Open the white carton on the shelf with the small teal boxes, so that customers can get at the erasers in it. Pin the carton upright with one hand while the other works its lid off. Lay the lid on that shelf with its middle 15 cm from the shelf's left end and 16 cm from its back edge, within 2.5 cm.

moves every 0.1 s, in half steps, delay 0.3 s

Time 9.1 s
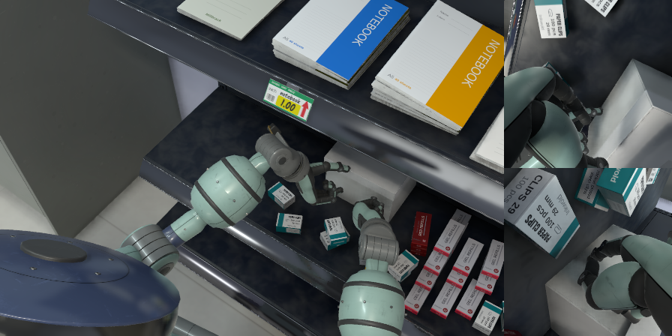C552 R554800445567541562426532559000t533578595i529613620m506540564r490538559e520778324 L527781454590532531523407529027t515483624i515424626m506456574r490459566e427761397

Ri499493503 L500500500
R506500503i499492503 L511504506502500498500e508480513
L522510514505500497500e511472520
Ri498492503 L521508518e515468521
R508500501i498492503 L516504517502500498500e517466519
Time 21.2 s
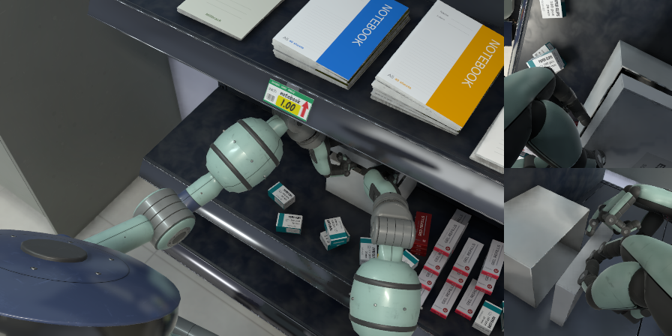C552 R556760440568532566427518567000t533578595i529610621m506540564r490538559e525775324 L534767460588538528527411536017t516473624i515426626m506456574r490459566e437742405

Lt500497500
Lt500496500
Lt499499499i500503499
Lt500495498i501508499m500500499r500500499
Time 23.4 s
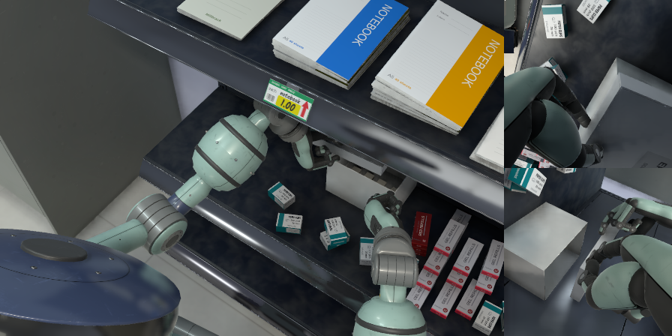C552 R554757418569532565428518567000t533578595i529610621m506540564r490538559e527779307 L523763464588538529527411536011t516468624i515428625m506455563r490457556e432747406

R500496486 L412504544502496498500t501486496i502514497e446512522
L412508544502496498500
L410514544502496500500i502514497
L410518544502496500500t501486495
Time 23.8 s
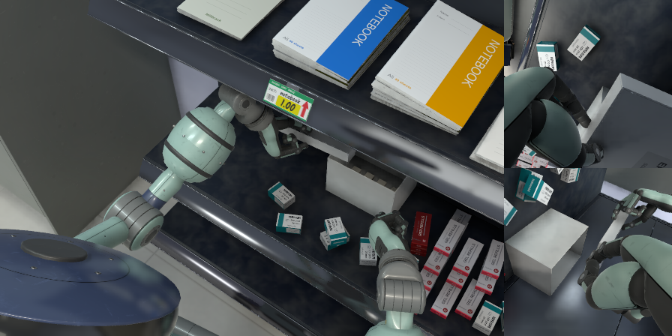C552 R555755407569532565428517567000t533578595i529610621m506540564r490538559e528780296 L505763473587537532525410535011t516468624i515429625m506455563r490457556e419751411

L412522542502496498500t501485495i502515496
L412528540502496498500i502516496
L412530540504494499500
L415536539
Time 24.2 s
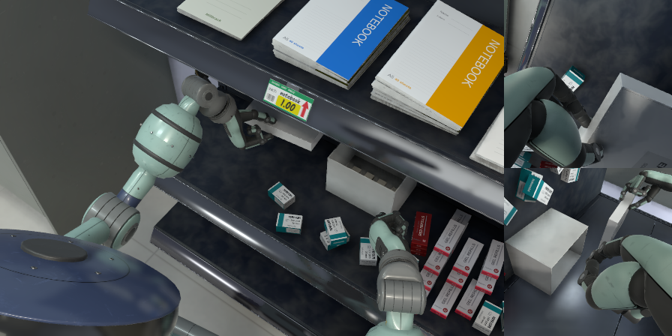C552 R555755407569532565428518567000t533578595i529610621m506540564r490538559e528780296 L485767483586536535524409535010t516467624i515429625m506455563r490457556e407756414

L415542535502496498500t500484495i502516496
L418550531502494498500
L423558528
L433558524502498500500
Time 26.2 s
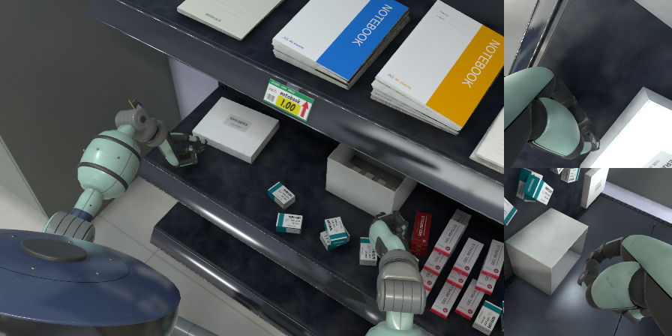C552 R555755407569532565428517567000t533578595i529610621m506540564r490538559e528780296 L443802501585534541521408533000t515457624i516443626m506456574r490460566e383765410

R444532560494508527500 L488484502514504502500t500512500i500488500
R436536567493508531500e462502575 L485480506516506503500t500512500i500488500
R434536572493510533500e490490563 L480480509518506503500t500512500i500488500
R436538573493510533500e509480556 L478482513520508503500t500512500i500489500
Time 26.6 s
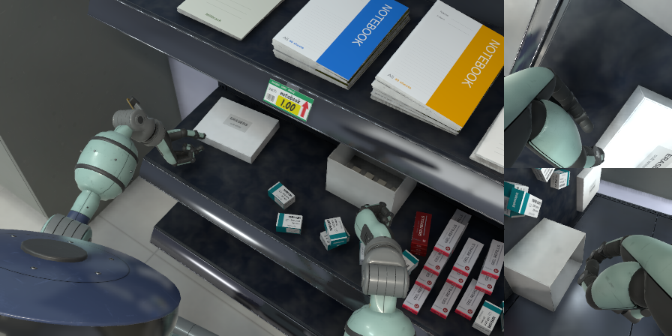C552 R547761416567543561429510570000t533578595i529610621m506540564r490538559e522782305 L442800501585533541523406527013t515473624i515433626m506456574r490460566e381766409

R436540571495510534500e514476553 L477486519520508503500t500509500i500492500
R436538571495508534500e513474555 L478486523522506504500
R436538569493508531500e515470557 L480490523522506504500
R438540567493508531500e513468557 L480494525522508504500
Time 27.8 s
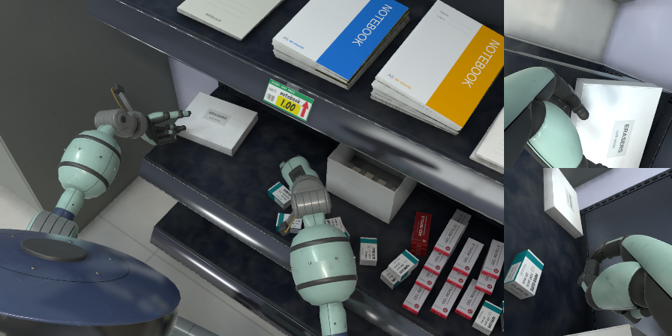C552 R507790460532586539451480585000t533578595i529610621m506540564r490538559e515771341 L431796516590521539531407479039t515491625i515416626m506456574r490460566e374764410

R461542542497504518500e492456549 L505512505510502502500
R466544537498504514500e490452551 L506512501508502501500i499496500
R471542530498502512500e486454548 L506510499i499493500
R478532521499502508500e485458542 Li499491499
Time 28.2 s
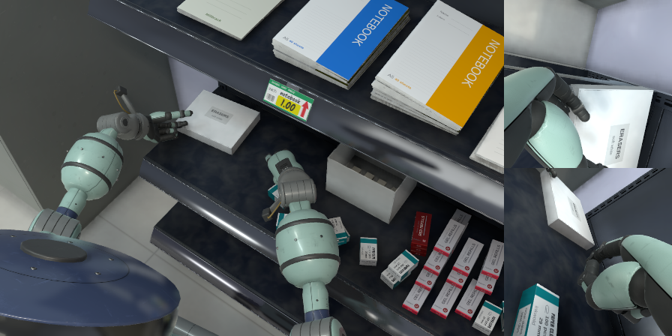C552 R497800471520592535458475587000t533578595i529610621m506540564r490538559e507766351 L432798519591519537532411467037t515491625i515420626m506456574r490460566e376763411

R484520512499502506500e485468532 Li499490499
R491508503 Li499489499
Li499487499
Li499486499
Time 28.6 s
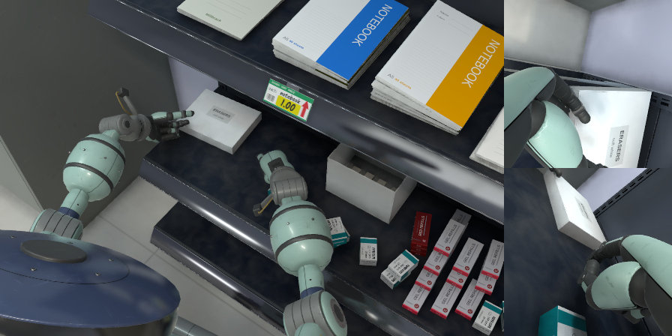C552 R492808478514593533462474589000t533578595i529610621m506540564r490538559e505758359 L433798520591518538533413464037t515491625i515422626m506456574r490460566e377763411

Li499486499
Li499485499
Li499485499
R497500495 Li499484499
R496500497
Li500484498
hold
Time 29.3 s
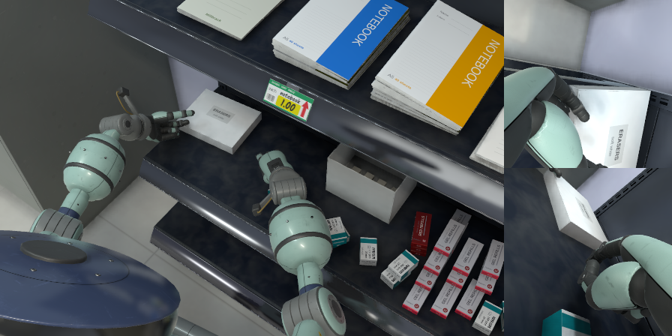C552 R491809478513593533463473589000t533578595i529610621m506540564r490538559e505757360 L433798520591518538532413464038t515491624i515419626m506456574r490460566e377763411

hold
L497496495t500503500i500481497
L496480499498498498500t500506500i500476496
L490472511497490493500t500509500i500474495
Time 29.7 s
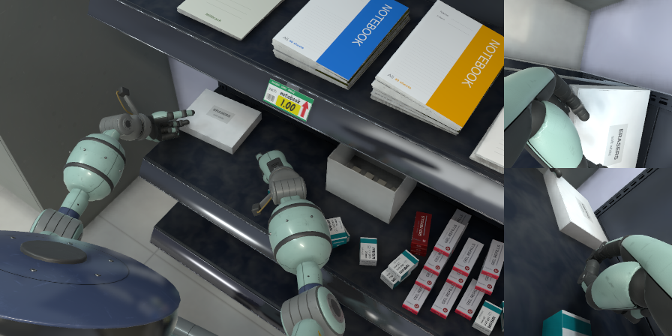C552 R491809479513593533463473589000t533578595i529610621m506540564r490538559e504757361 L433798520591518538532413464039t515491624i515418626m506456574r490460566e377763411

L485472518496482489500t500511500i500476494
L484480526494476487500t500511500i500481494
L485488530494470485500t500511499i501485493
L487496532493466483500t500508498i501489494
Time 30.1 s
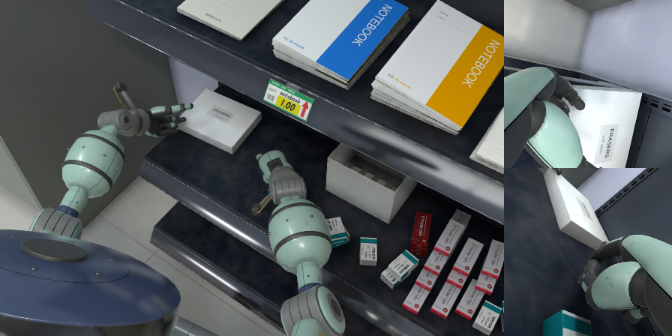C552 R491809479513593533463474589000t533578595i529610621m506540564r490538559e504757361 L432793522589516542532411466056t515498625i515397623m506456574r490460566e376763411

L489504533493466483500i501494497
L493502533495466483500i500508504
L493504529495468483500i499511505
L500508526494474485500
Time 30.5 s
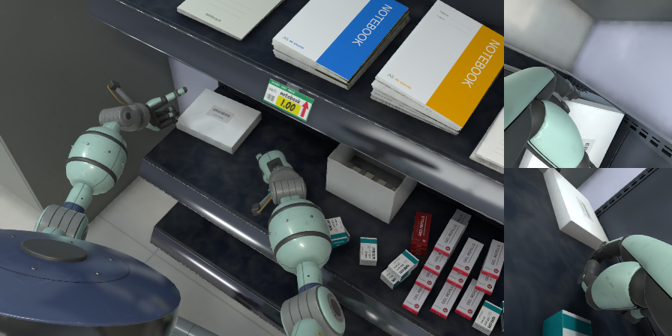C552 R491809479513593533463474589000t533578595i529610621m506540564r490538559e505757361 L429791530579508560527407477076t515510623i516383618m506456574r490460566e380762413

L505510521496478489500
L514510512i500502501
L521510505500494498500
L523504494
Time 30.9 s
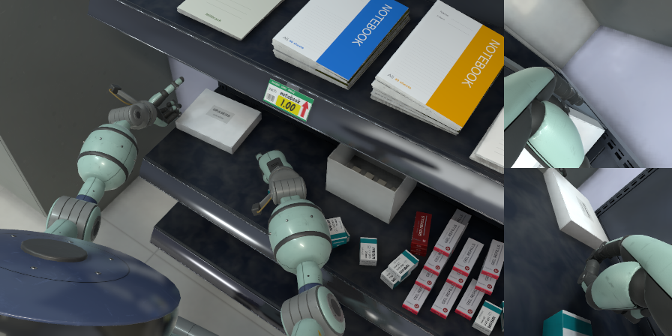C552 R491809479513593533463474589000t533578595i529610621m506540564r490538559e504757361 L428793538565502576520403486072t515512623i515393623m506456574r490460566e387758416

L523498481
L523496473
L523496469
L521496469
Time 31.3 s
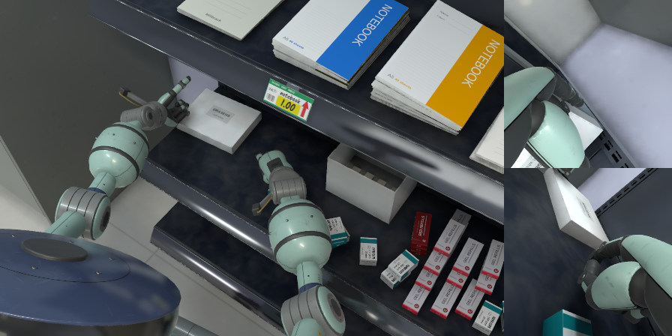C552 R491809479513593533463474589000t533578595i529610621m506540564r490538559e505757361 L432796540562502579519403487072t515512623i515394624m506456574r490460566e392754418

L523498471
L523498471e507506493
L523496471
L519498473
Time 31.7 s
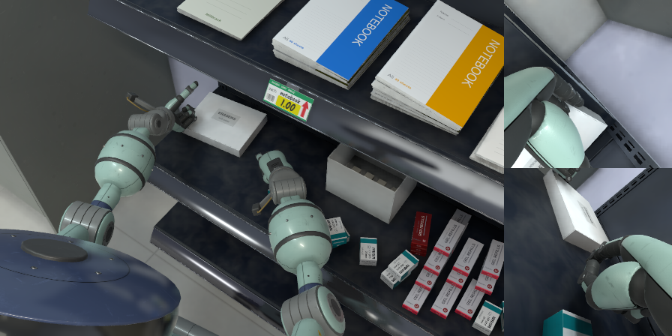C552 R491809479513593533463474589000t533578595i529610621m506540564r490538559e505757361 L437795534562502579519403487071t515512623i515394624m506456574r490460566e393760413

L518496475
L511496484
hold
hold
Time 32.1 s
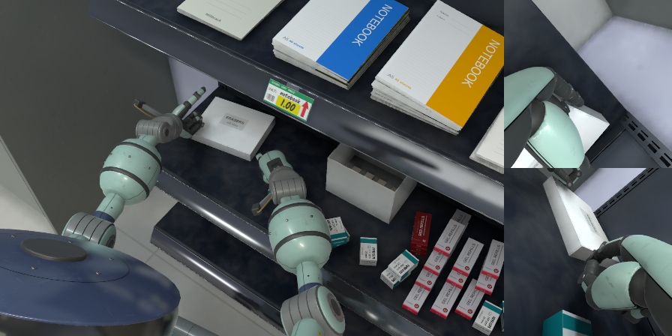C552 R491809479513593533463474589000t533578595i529610621m506540564r490538559e504757361 L442796529562502579519403487071t515512623i515394624m506456574r490460566e394765409

hold
hold
hold
hold
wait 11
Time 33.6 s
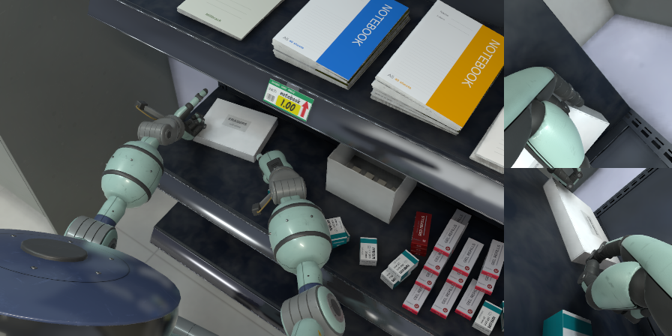C552 R491809479513593533463474589000t533578595i529610621m506540564r490538559e504757361 L443795528562502579519403487071t515512623i515394624m506456574r490460566e394766408

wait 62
R496502497500502500500 L492498489500506502500
R496506499502504500500 L485498481503512507500
R495508503504508501500e483482519 L478498474507518509500
R497510504504510501500e482478523 L477498468507520509500
R497508504502510500500e474476524 L481500467507520509500
R493508503502508500500e470476523 L487498468507520509500
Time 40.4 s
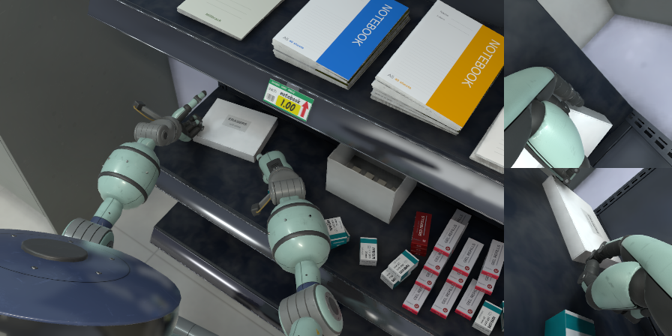C552 R491810479513593534464473589000t533578595i529610621m506540564r490538559e503757361 L442796526565503576521403486071t515512623i515394624m506456574r490460566e391767407

R490504500e470478521 L495498471505516507500
R488498496e475480518 L504500476503510505500
R487494496e477480517 L509500479502508502500
R489496494e481482515 L507500479502506502500
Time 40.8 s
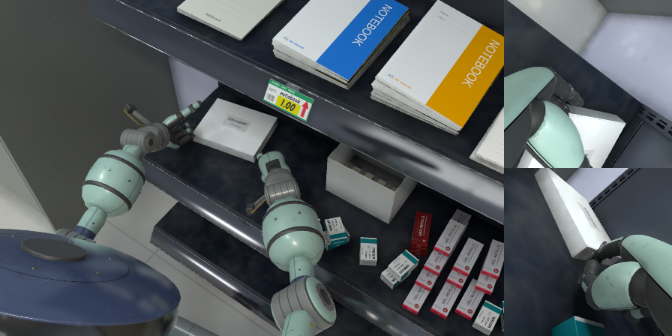C552 R491814482515593534471471591000t533578595i529610621m506540564r490538559e500754364 L438796519575505566525406478071t515512623i515394624m506456574r490460566e382771403

R484496487500498500500e493492507 L497500479
R481492479498494500500 L487498480500502500500
R480492474496490499500 L483498479i498501500
R478492472496490499500i502503499 L481498477
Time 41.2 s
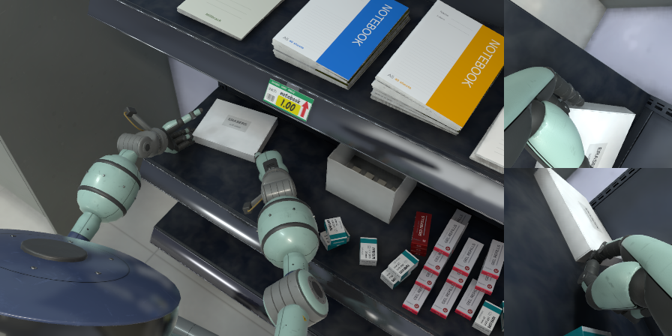C552 R489814483516593535471471591000t533578595i528609622m506540564r490538559e497752366 L439796515579506561526407474072t515512623i516394624m506456574r490460566e379773401

R478492472496488499500i503503499e517500497 L481500477i497501500
R478494474496488499500i503504499e518494501 L481498477i497501500
R480494476496490499500i503505498e512492504 L483498479i497502500
R481494479496492499500i503505498e506492503 L485500481
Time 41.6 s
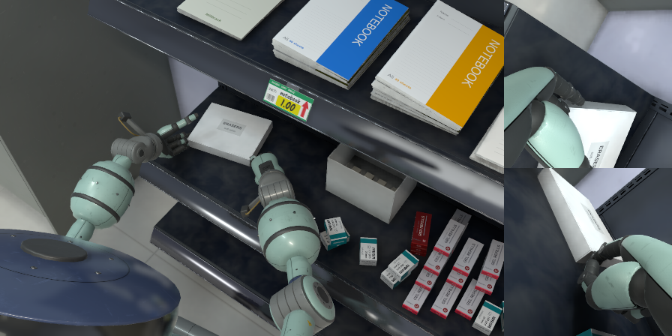C552 R486814480515593534466473590000t533578595i527607622m506540564r490538559e500755363 L436797511580506560527407474072t515512623i517394624m506456574r490460566e375775397

R486494486498494500500 L492498489i496502500
Ri503505498
L503498496
hold
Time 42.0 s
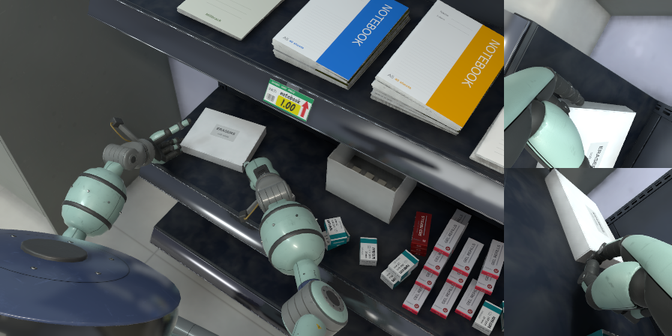C552 R483813477513594532460475588000t533578595i528608622m506540564r490538559e506755362 L432796507580506560527407473072t515512623i516393623m506456574r490460566e371777393

Ri503505497 Li497503500
hold
Ri503506497
Ri503505498 Li498504501
Li498506502
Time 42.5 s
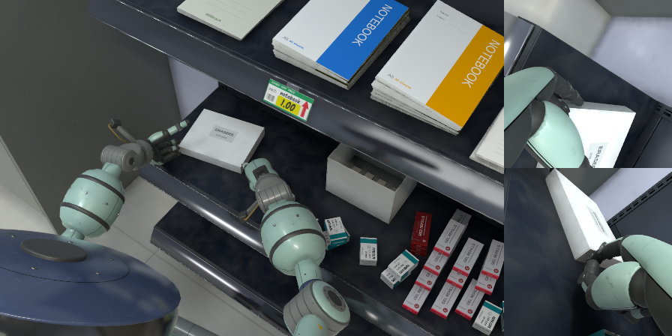C552 R483814476513594532459476588000t533578595i529609622m506540564r490538559e506755362 L431797506580506560527407473072t515512623i515394623m506456574r490460566e371777393

Li498508502
Li498509502
Li498510502
Li498509502
Ri502506498 Li498509502
R498488488 L494490497i498509502
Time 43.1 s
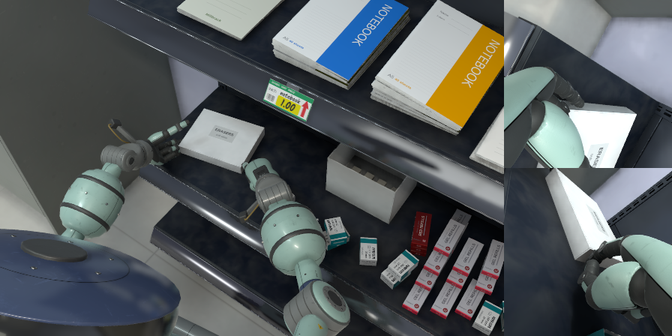C552 R483814476513594532459476588000t533578595i529609621m506540564r490538559e506755362 L431797506580506560527407474070t515512623i515397624m506456574r490460566e371778393

R507476481i503507498 L480482497
R515462470e522516477 L472468487i499505501
R521452459i501501499e526528466 L466456474i500498500
R522446451i498496501e531528460 L466448460i501489498
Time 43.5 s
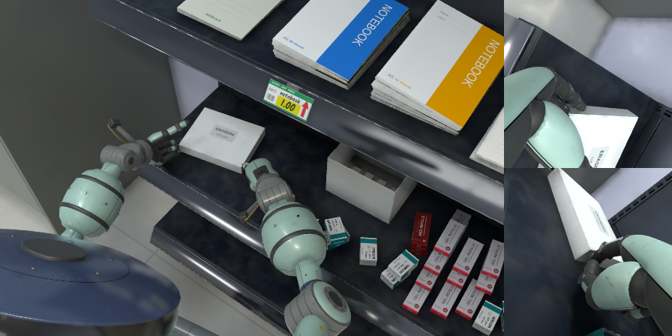C552 R483813476513594532459476588000t533578595i529610621m506540564r490538559e507756361 L430796506580506560527407474067t515512623i515404626m506456574r490460566e370777393

R523440447e533522461 L469444452i501487497
R521438443500498500500i498497501e532518463 L472444449
R519438442i499498501e530514466 L472444449
R516448454e520508475 L477454456
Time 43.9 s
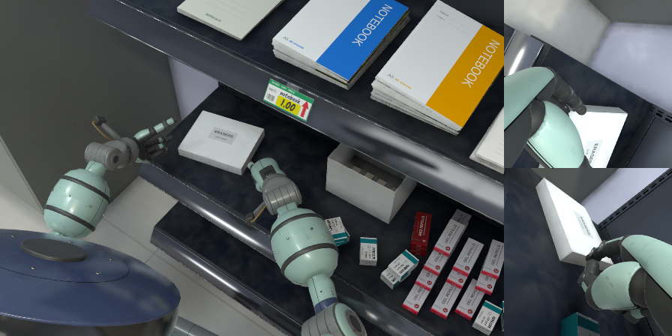C552 R487803468512594532459475588000t533578595i531613620m506540564r490538559e515762352 L424788501580506560527407474067t515512623i514404626m506456574r490460566e363778389

R511462467e512502486 L483466469
R505480481 L491480482
R501492492
hold
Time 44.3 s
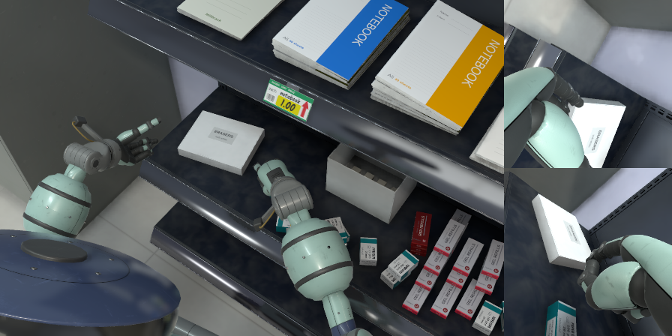C552 R491791457512594532458475587000t533578595i529610621m506540564r490538559e522766344 L418776490579506560526407474071t515512623i515395624m506456574r490460566e355778383

hold
hold
hold
hold
R498496498
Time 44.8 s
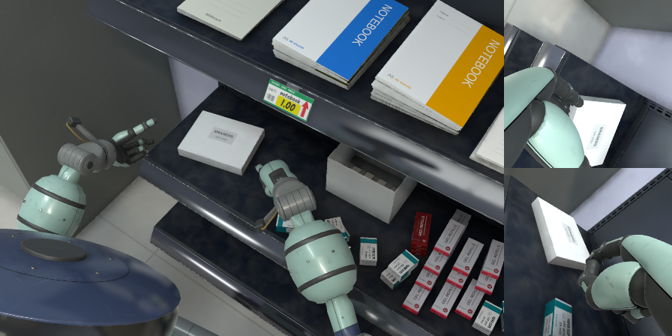C552 R492788454512594532458475587000t533578595i529610621m506540564r490538559e523766342 L417774488580506560526407474071t515512623i515395624m506456574r490460566e354778382

hold
hold
hold
hold
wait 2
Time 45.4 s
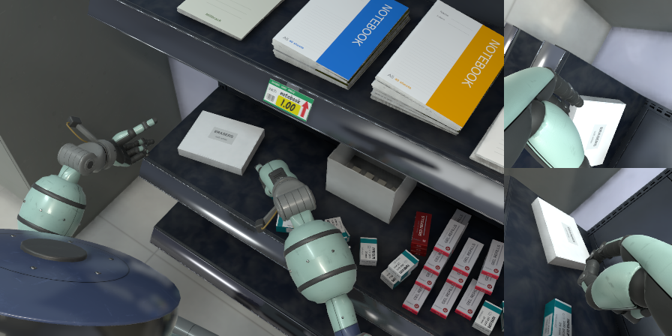C552 R492788454512594532458475587000t533578595i529610621m506540564r490538559e523766342 L417774488580506560526407474071t515512623i515395624m506456574r490460566e354778382

hold
hold
hold
hold
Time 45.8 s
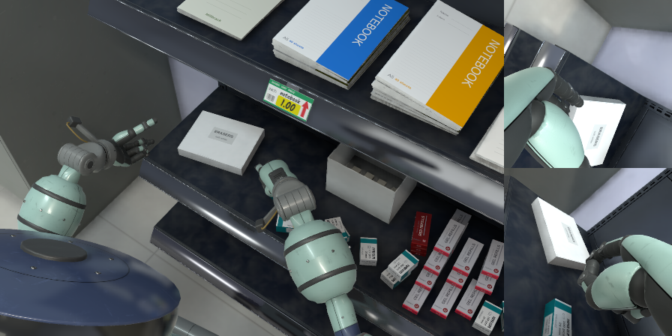C552 R492788454512594532458475587000t533578595i529610621m506540564r490538559e523766342 L417774488580506560526407474071t515512623i515395624m506456574r490460566e354778382

hold
hold
hold
hold
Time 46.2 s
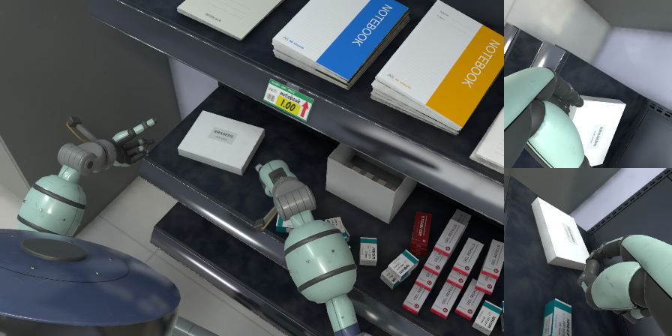C552 R492788454512594532458475587000t533578595i529610621m506540564r490538559e523766342 L417774488580506560526407474071t515512623i515395624m506456574r490460566e354778382

done
